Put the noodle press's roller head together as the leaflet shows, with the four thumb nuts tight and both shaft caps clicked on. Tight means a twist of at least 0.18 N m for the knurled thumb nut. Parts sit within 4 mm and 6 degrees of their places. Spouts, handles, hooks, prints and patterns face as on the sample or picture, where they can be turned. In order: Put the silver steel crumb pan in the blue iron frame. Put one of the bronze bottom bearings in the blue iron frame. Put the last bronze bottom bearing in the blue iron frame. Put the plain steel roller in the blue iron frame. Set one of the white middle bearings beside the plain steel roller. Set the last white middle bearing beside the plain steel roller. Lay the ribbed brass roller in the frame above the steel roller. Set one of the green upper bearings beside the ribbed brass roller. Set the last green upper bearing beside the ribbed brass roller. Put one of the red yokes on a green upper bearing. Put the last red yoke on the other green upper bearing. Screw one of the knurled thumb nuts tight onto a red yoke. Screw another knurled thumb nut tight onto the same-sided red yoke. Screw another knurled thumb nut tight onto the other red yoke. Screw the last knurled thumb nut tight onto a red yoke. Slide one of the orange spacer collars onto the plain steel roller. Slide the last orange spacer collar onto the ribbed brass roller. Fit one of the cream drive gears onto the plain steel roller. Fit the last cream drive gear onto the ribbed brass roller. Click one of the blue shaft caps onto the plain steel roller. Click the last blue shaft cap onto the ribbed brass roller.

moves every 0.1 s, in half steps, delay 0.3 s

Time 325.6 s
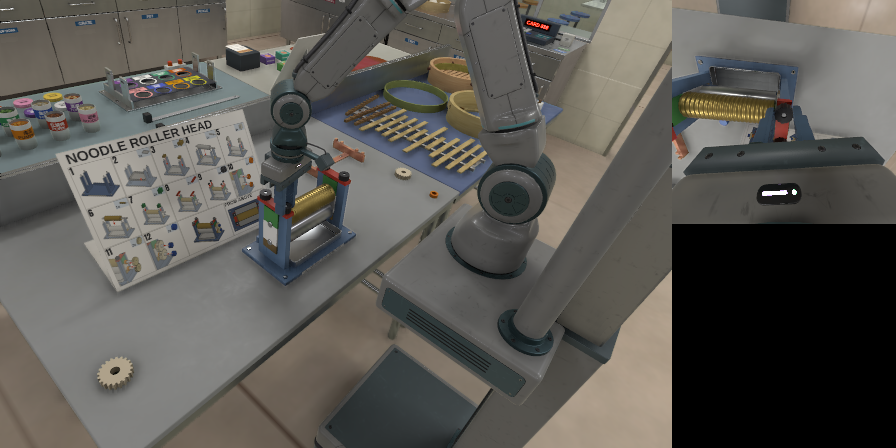C539 R490638421501600500450501414025e549514425

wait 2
R500498500500540500500
R500498500500578500500
R501498498500592500500
R501498498500586500500e498496481
R500498500500556500500
hold
R500498500500504500500
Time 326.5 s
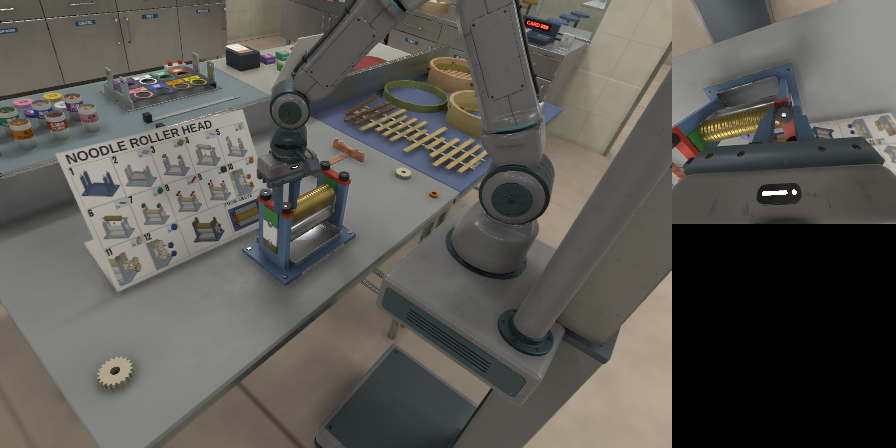C539 R490637421501600500417501444026e549513421

hold
R500498500500506500500
R500498500500538500500
R500498500502574501500
R500498500502592501500
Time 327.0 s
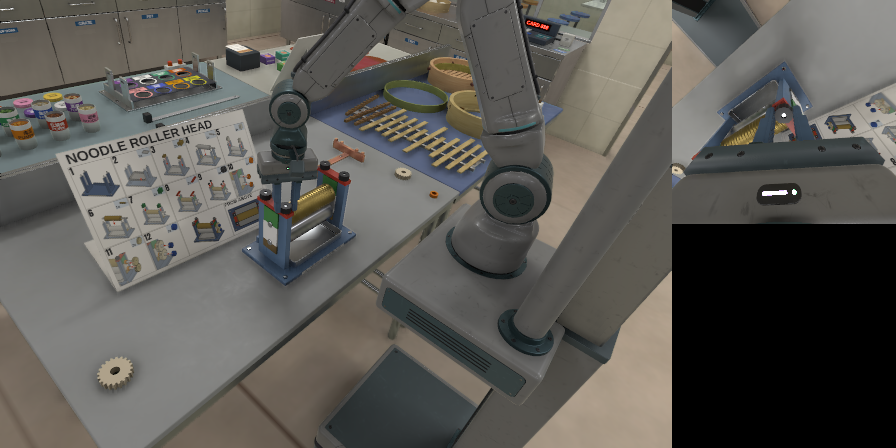C539 R490637421501600500406501466025e549513420

R498498499500588500500
R498500499500556500500
hold
hold
hold
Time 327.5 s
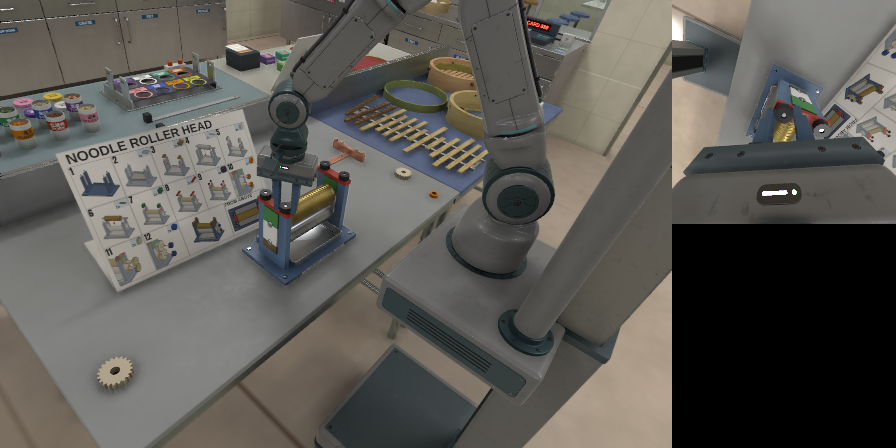C539 R490637421501600500404501526025e548513415

R500500500499540502500
R500500500499580502500
R500500500500594500500
R500500500500586500500
R499500502500554500500
